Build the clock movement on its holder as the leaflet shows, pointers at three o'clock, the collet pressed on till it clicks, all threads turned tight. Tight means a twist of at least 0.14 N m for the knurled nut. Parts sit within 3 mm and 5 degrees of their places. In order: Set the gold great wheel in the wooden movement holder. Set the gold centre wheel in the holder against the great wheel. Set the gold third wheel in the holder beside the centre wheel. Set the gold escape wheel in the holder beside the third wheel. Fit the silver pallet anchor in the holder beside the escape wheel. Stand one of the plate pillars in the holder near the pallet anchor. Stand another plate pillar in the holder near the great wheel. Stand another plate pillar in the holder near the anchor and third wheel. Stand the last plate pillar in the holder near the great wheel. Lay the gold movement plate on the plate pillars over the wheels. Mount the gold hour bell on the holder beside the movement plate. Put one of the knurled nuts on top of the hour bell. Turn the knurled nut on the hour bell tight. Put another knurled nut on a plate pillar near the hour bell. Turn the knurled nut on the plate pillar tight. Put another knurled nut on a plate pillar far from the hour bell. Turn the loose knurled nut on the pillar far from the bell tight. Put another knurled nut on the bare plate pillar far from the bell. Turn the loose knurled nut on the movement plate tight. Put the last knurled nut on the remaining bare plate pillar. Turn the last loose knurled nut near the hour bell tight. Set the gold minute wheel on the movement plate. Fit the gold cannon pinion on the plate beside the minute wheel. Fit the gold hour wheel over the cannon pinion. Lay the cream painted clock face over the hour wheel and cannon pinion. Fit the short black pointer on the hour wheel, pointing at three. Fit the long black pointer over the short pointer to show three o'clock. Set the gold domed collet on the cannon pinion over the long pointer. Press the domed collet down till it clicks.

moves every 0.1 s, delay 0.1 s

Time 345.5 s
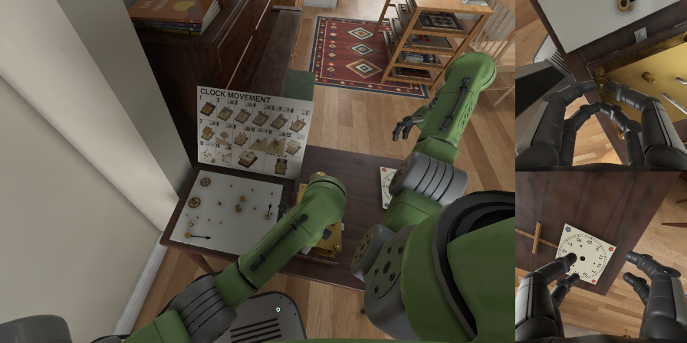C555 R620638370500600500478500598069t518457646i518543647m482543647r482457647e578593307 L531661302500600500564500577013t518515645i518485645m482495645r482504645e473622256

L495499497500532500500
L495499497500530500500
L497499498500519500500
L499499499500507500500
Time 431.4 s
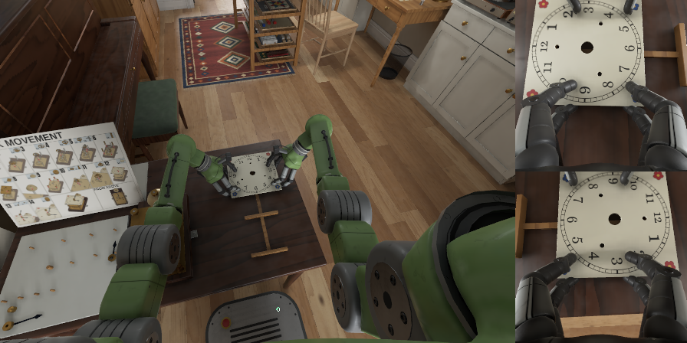C555 R515681373450586490481500598069t518457646i518543646m482543646r482457646e546615302 L474682365551585509519499402070t518543647i518457646m482457646r482543647e446615282

R492490498 L508488500
R492486498 L508484500i500500501
R493484498 L507483500
R493488498i500501501 L506488500t500501500m500501501
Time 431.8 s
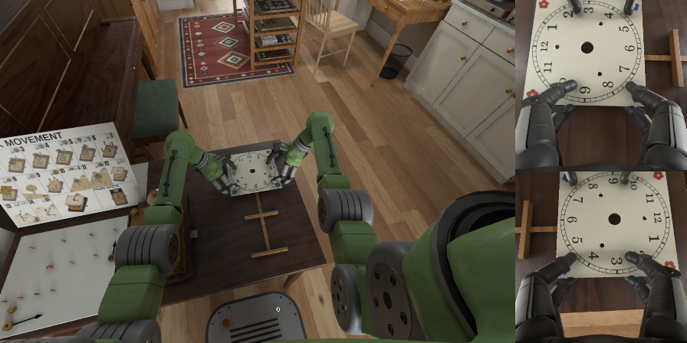C555 R516677373450586490481500598069t519457647i518543646m482543646r482457647e546614302 L474677364551585510519500402070t518543647i518457647m482457646r482543647e446614281

L506494501501501500500
Li500499500
Li500499500
Rt499499499m500501500 L507497500
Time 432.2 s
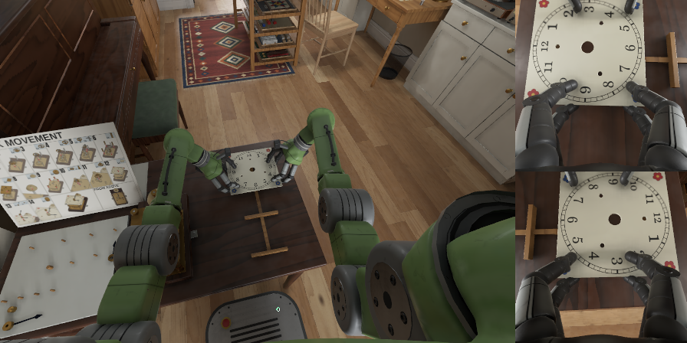C555 R515675373450586490481500598069t519457647i518543647m482543647r482457647e546613302 L474676365551586510519500402070t518543646i518458647m482457647r482543647e446614281

R493496498i500501500 L507495499501501499500r500500499
R494486495 L507484497
R495475492 L508473495
R495467490r500501500e499493493 L509466492i500499500
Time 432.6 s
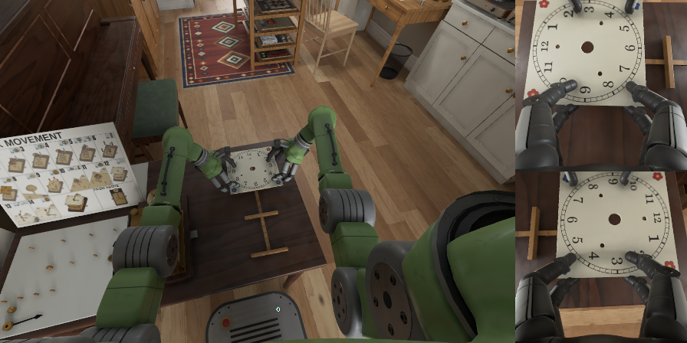C555 R516672372449586490481500598070t518457646i518543647m482543646r482457647e546612301 L474672364551585510520500402070t518543646i518457647m482457647r482543646e446613280

R496465487i500501500 L509464488e503493492
R497467481m500500501 L510465481m500501500r500500501
R499470475500498501500t500500501r500500501 L512469474500500499500
R501471470500497501500 L513470469t500500501i500499500
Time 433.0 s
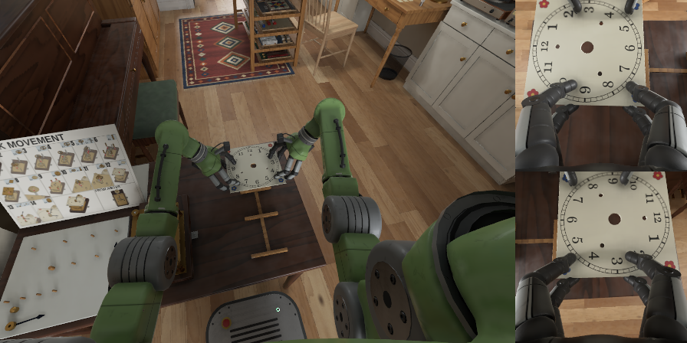C555 R517660366450586490481500598070t518457646i518543646m482543647r482457647e546610296 L476660357551586511520500402070t518543646i518457647m482457647r482543646e447612275

R501471469e500496479 L513471467500500499500
R500475471499498501500e500500482 L512475470500500499500m500501499e503503477
R499480477499498501500r500501500e500498486 L511480476500500499500e502509484
R497488487 L508488487i500499500e502506493
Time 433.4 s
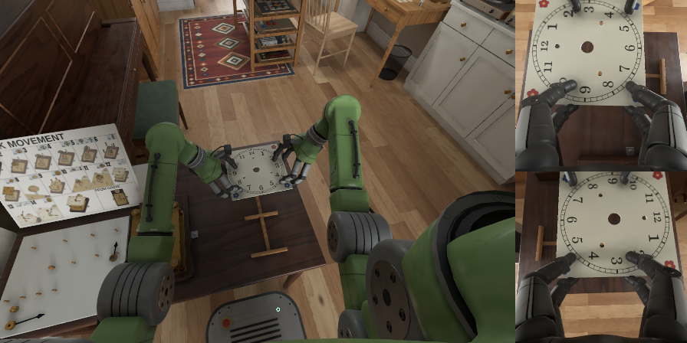C555 R520649355450586489478499598071t518457647i518544646m482543647r482457647e546607286 L479649345550586512522501403070t519543647i518457647m482457646r482543647e448611263

R495495495i500500501 L506494496
Ri500499500m500500499r500501499 Lt500500499
R495499499500499501500
Ri500499500 Lm500500501
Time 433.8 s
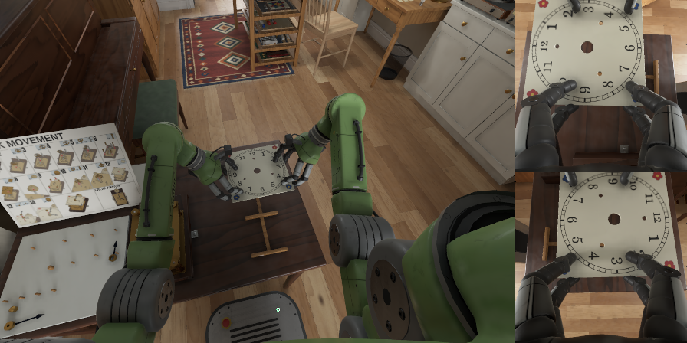C555 R520647353450586488478500597071t518457647i518543647m482543647r482457647e546606283 L479647343551585511522500403070t519543647i518457646m482457646r482543647e448612260

Rt500501500
Rm500501500 Lm500501501
hold
Rt499501499 L505497500 B498501500
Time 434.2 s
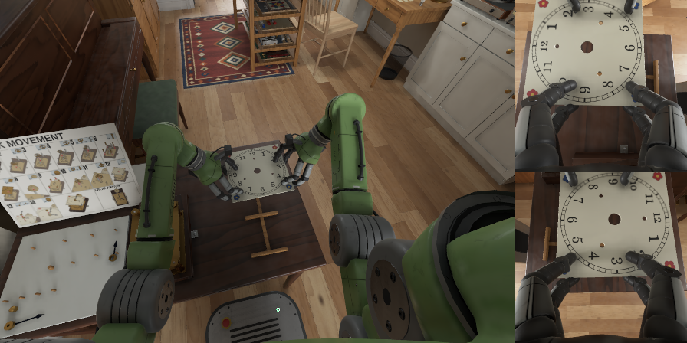C555 R520647353450586488477500597071t519457647i518544647m482543646r482457646e546606284 L479647343550586512523500403070t519543646i518456646m482457647r482543647e448612261

Lt500500501 B496502500
Li500500501 B495503500
R494497497t500501500i500498500 B495504500
B494504500
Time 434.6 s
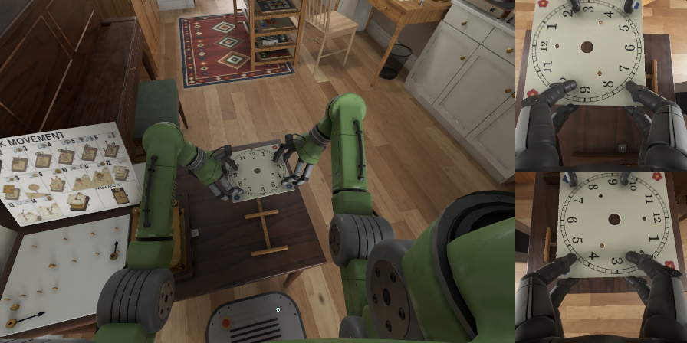C555 R520647352450586488478500597071t518457646i518544647m482543646r482457646e546606284 L479647343550586511523500403070t519543647i518457647m482457647r482543647e448612260

Rm500501501 B493505500
Lt499501500 B492505500
Rt500501501r500500501 Li500501500 B491506500
B491506501
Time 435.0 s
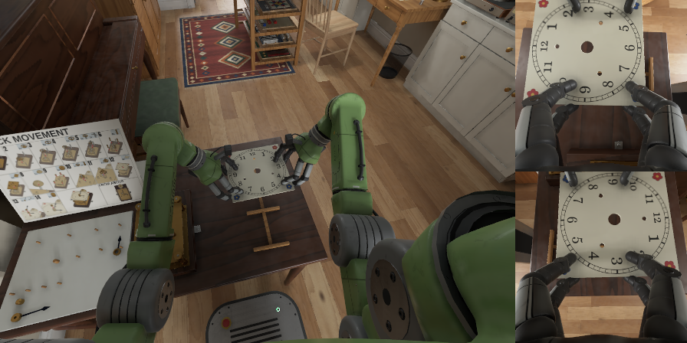C555 R520647352450586488477500597070t518457646i518543646m482543647r482457646e547606284 L479647343551585511523500403070t518543647i518457647m482457647r482543647e448612261

B492506501
Lr500500499 B492505500
Ri500498501r500501500 B492505500
Lm500501500 B492505500
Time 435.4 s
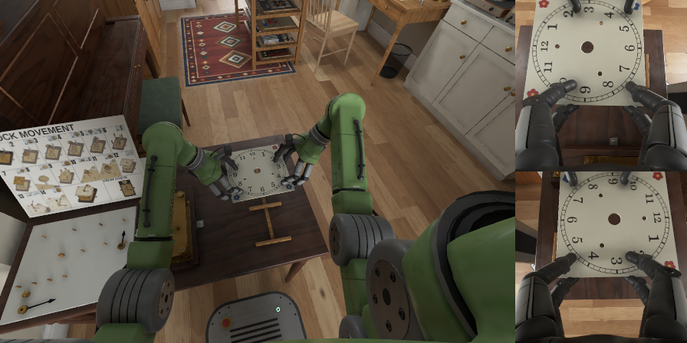C555 R520647353450586488477500597070t518457647i518543646m482543647r482457647e547606285 L479647343551585512523500403070t518543647i518457647m482457647r482543646e448612261

B493504500
Ri500498500 Lt500501499m500501499 B494504500
Rt501501500 B495503501
B497502500
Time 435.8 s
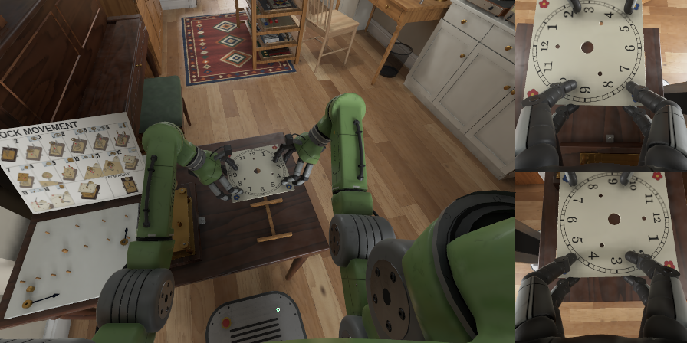C555 R520647353450586488477500597070t518457647i518543647m482543647r482457647e547606284 L479647343551585512523500403070t518543646i518457647m482457646r482543646e448612261

Lm500501500r500500501 B498501500
hold
Rm500501499r500502499 Lt500500501 B499501500
Rt499501499 Lm500501501 B498501500
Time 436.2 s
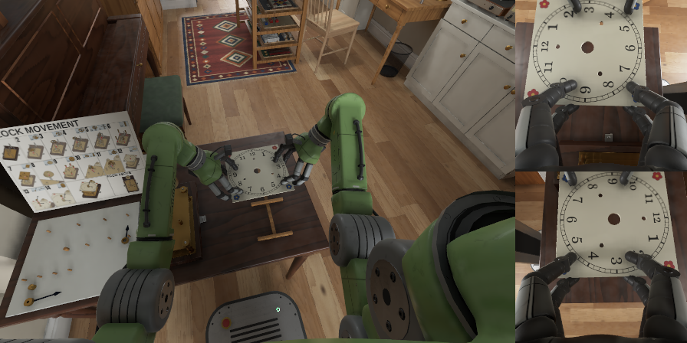C555 R520647353450586488478500597069t519457647i518543647m482543647r482457647e547606284 L479647343551585512523500403070t518543646i518457647m482457646r482543647e448612260

B497502500
Ri500498500 B496503500
Rr500501500 Lt500499500 B495504500
Rt500499500 B494504500
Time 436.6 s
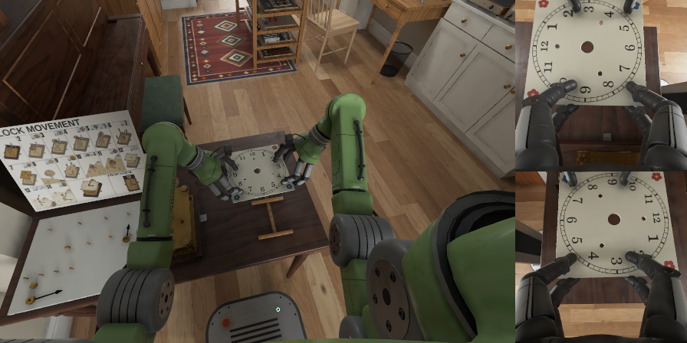C555 R520647352449586488478500597069t518458646i518543647m482543646r482457646e546606284 L479647343551585511523499403070t518543647i518457647m482457647r482543647e448612261

B493505500
Rt500499501m500501501 Lm500501500 B492505501
Rr500501501 Lr500499500 B491505501
Lm500501500 B491505500
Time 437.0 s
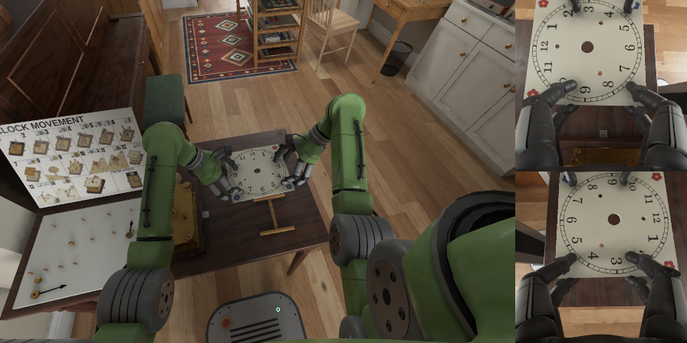C555 R520647353450586488478500597069t519458646i518543647m482543646r482457646e547606284 L479647343551585511523500403070t518543647i518457647m482457647r482543647e448612261

Lm500501500 B491506500
Rm500502500 Li500500499m500501500 B492506500
Rt499499500 Lm500500499 B492505500
Lm500500499 B493505500
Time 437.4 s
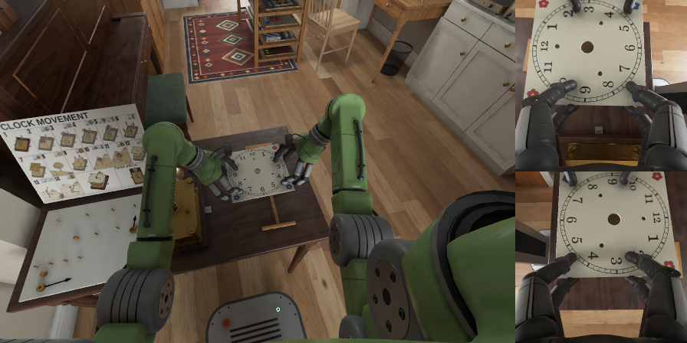C555 R520647353450586488477500597069t519458647i518543647m482543647r482457647e547606285 L479647343551585512523500403070t518543647i518457646m482457647r482543647e448612261

Rr500502500 Li500501500m500500501 B493505501
Lm500500501 B494504500
Rt500499500 Li500501501 B495503500
B497502500
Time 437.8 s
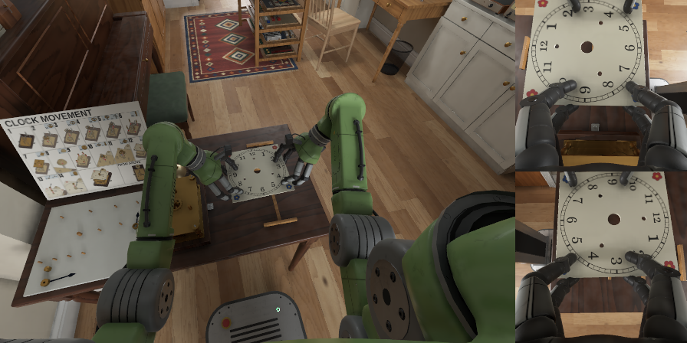C555 R520647353450586488478500597069t518457647i518543647m482543647r482457647e547606284 L479647343551585511522500403070t518543647i518457646m482457647r482543647e448612261

B498501500
hold
B499501500
Ri500499500 B498501500
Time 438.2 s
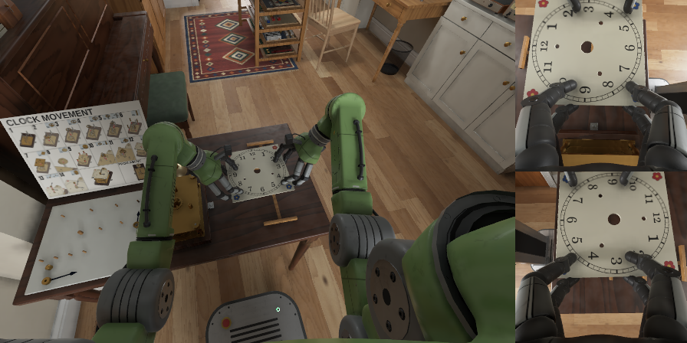C555 R520647353450586488478500597069t518457647i518543647m482543647r482457647e546606284 L479647343551586511523500403070t518543647i518457646m482457647r482543647e448612261

Lm500501500 B497502500
Lr500500499 B496503501
B494504501
Rt500498501m500502500 B493504500
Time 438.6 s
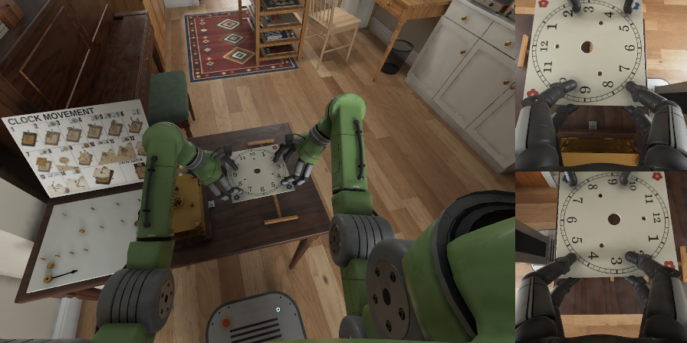C555 R520647352450586488478500597069t518457647i518543647m482543647r482457647e546606284 L479647343551586511523500403070t518543647i518457646m482457647r482543646e448612261

B493505500
Rt500498500r500502499 B492505500
B492505500
Li500501501r500500501 B492506500
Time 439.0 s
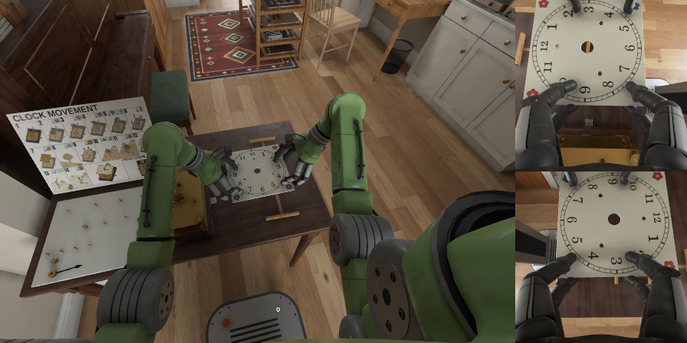C555 R520647353450586488477500597070t518457647i518543647m482543647r482457646e547606284 L479647343551585512523500403070t519543647i518457646m482457647r482543646e448612261

Rr500502500 B491506500
B491506500
B492505501
Rm500502499 Li500501500 B493505501
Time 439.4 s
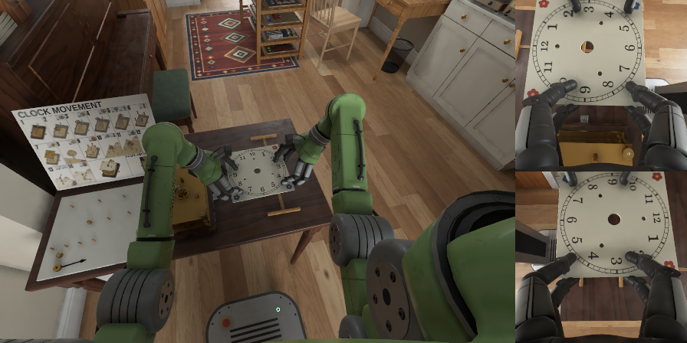C555 R520647353450586488478500597070t518457647i518543647m482543647r482457646e547606284 L479647343551585512523500403070t519543647i518457647m482457647r482543647e448612261

B493504500
Lt499500500 B494504500
Rm500503500r500502501 B496503500
B497502500
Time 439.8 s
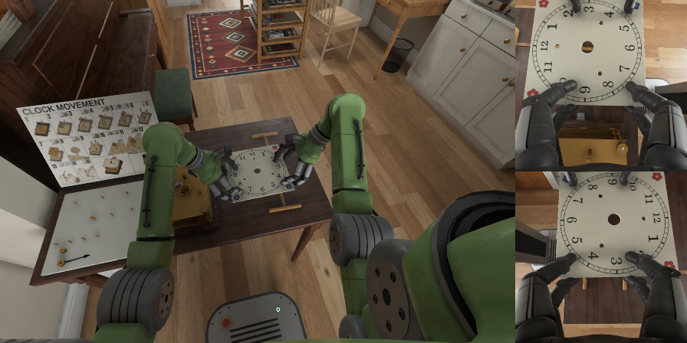C555 R520647353450586488478500597070t518457647i518543646m482543646r482457646e547606284 L479647343551585512523500403070t518543647i518457647m482457647r482543647e448612261

hold
hold
Rm500502501 B499501500
Lt500500501 B498502500
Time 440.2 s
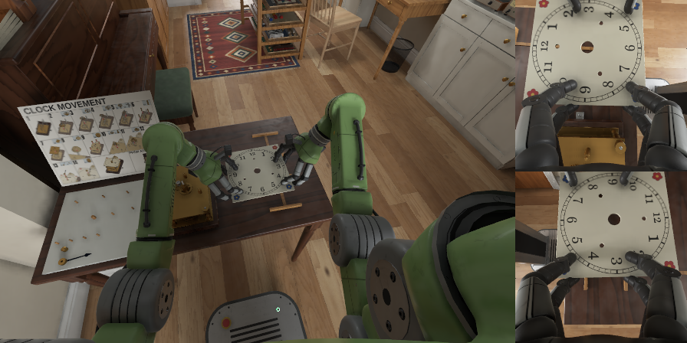C555 R520647353450586488478500597070t518457647i518543646m482543646r482457647e547606284 L479647343551585512523500403070t518543647i518457647m482457647r482543647e448612261

B496502500
Lm500501500 B495503500
B494504500
B494504500
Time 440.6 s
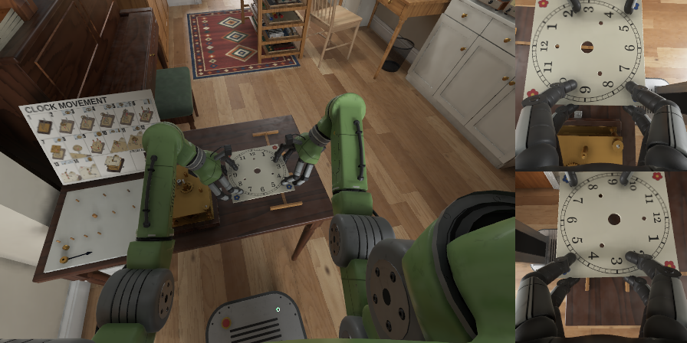C555 R520647352450586488477500597071t518457647i518543646m482543647r482457647e547606284 L479647343551585511523500403070t518543647i518457647m482457647r482543647e448612261

B493504501
Lt501500500 B492505501
Lt501501499 B491506500
Rr500501499 B491506500
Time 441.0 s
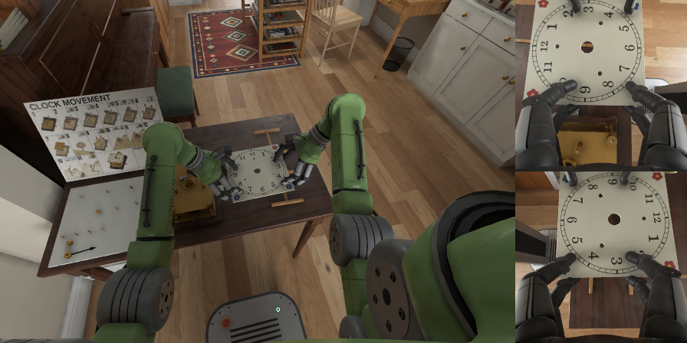C555 R520647352450586488477500597071t518457647i518543646m482543647r482457647e547606284 L479647343551585511523499403070t519543647i518457647m482457647r482543647e448612261

Rt500499500 Lr500500499 B492506500
Rt500500501i500499501 Lt499500500 B492505500
Rt500500501 B492505500
Rt499500500r500501500 Lt499499500 B492505501
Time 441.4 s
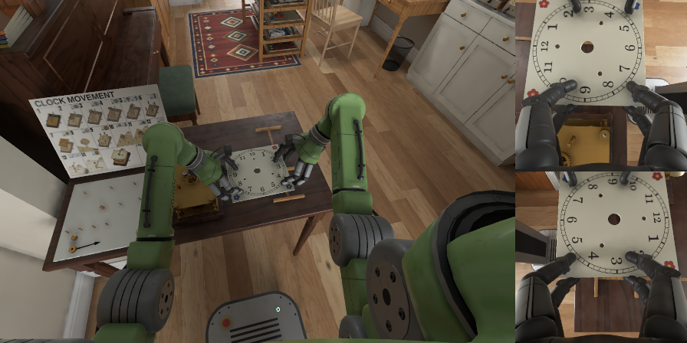C555 R520647353450586488478500597070t519457647i518543647m482543647r482457646e547606285 L479647343551585512523500403071t519544646i518457647m482457647r482543646e448612261

Rt500500499 B493505500
Lr500500501 B494504500
Rm500501500r500501501 B496503500
B497502500
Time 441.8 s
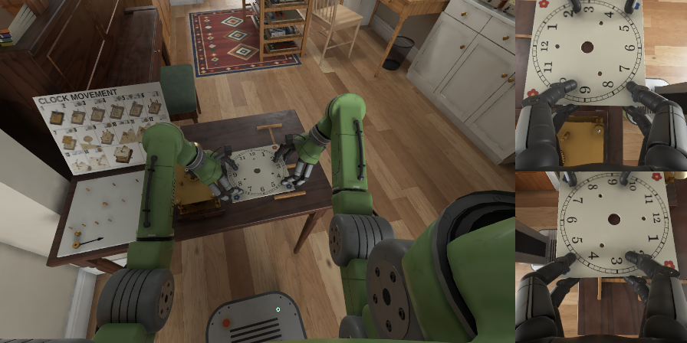C555 R520647353450586488478500597070t519457646i518543647m482543647r482457646e547606284 L479647343551585512523500403071t518543646i518457647m482457647r482543646e448612261

Ri500499500
hold
Rt500501501 Lt500499501 B499501500
B497502501
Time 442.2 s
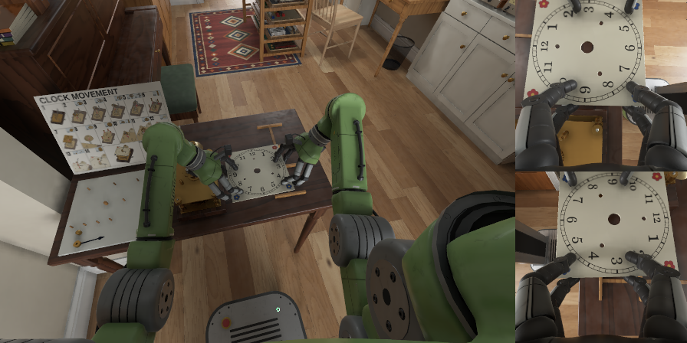C555 R520647353450586488478500597070t519457646i518543647m482543647r482457647e546606284 L479647343551585511523499403070t518543646i518457647m482457647r482543647e448612261

B495503501
Rt499501500i500498500 Lt500498500i500502500 B494503500
B493504500
B493505500
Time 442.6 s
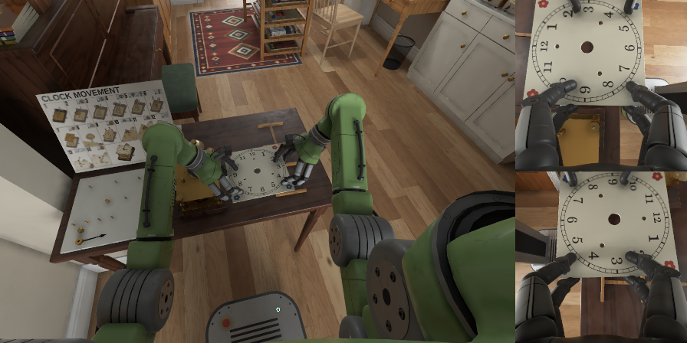C555 R520647353450586488477500597070t518457647i518543647m482543647r482457647e547606284 L479647343551585511523500403070t519543647i518457647m482457647r482543647e448612261

B492506500
B492505500
Ri500498499m500500499r500500499 B492505500
B493505500
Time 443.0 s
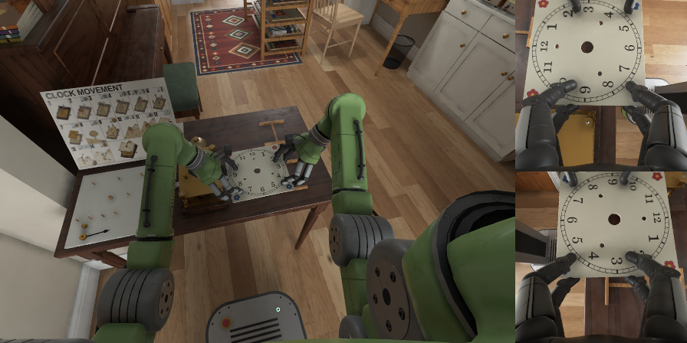C555 R520647353450586488477500597070t518457647i518543647m482543647r482457647e547606284 L479647343551585511523500403070t519543647i518457647m482457647r482543647e448612261

Lm500501501 B493504500
Rt500501500i500499500m500501500 Lt500499499r500500499 B495503501
B497502501
Lm500501500
